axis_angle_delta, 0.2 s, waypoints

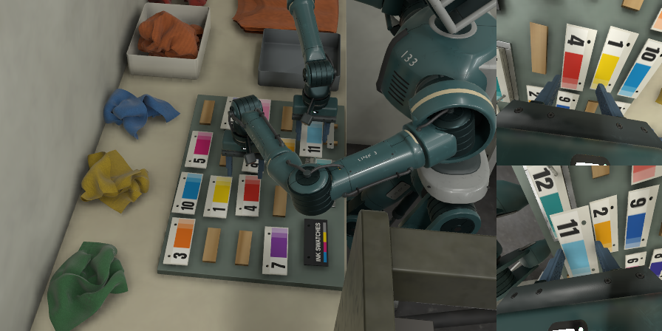R 300 -41 112, -1 -1 -100, 100 -6 -1, 57. L 471 77 91, 0 1 -100, 100 -7 0, 66. Base. Camera 439 1241 1334, 1 -69 -72, -100 -4 2

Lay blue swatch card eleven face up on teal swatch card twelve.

right position: -1.3 4.0 -0.1; rotation: 0.99 -0.10 0.01 0.2; gripper: 5.2
left position: 5.3 0.9 -0.8; rotation: 0.49 -0.87 -0.02 0.5
base: 0.0 0.0 0.0
